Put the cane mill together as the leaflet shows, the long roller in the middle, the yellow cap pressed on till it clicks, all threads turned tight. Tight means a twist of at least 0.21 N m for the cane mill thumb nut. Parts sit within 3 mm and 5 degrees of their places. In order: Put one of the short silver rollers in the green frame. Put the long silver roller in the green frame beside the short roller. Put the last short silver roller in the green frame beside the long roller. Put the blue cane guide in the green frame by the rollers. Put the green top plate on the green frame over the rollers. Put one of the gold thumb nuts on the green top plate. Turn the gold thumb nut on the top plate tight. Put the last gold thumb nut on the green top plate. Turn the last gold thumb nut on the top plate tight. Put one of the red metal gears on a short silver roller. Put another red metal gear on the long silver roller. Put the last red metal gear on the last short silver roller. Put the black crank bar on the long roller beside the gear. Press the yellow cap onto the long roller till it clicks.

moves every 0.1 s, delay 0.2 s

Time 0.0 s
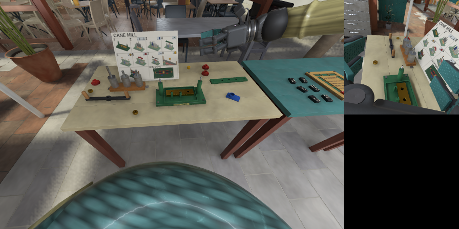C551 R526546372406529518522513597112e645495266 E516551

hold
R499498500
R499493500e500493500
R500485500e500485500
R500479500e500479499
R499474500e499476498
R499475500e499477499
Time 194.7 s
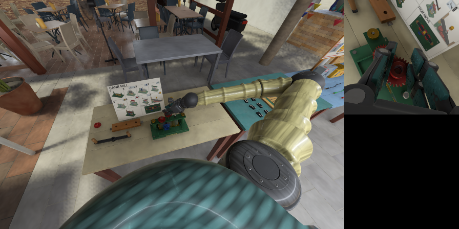C551 R491659383439573531544499590027e639579350 E467551

R499505499
R500505499
R500505499
R499504499
R499504499
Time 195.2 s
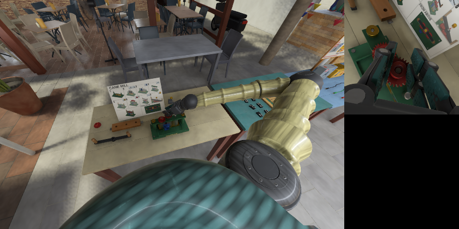C551 R491662383439573531544499590027e638580351 E467551

R499504499e500505499
R499505499e500505500
R500505499
R499504499
R499504499
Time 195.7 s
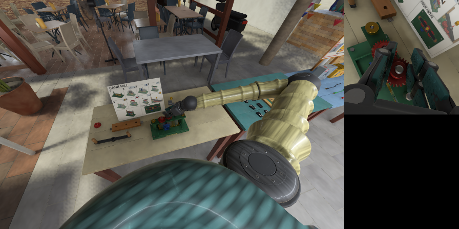C551 R491665383439573531544499590027e637581351 E467551

R499505499
R499505499
R499505499
R499505499
R499505499
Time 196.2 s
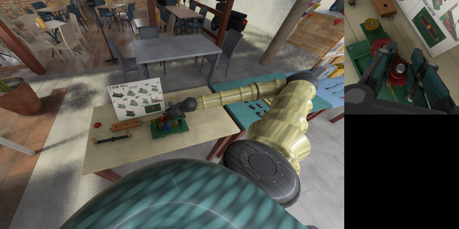C551 R491668383439573531544499590027e636582352 E467551

R499505499
R499504499
R499504499
R500503499
R500503499
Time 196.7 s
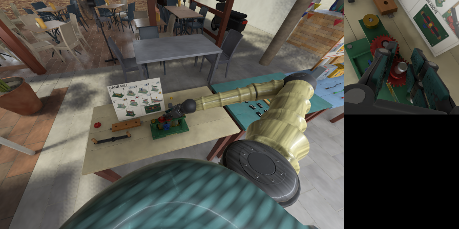C551 R491671383439573531544499590027e636582353 E467551

hold
hold
R499501499
R499500499499499500515
R499499499
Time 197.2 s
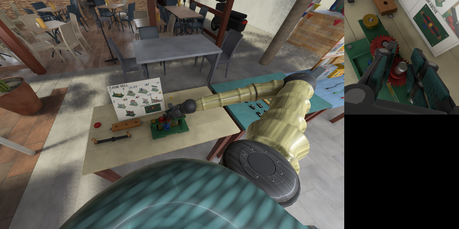C551 R491671384439573531544499590027e636582353 E467551

hold
hold
R501498499
R506490496
R511480493
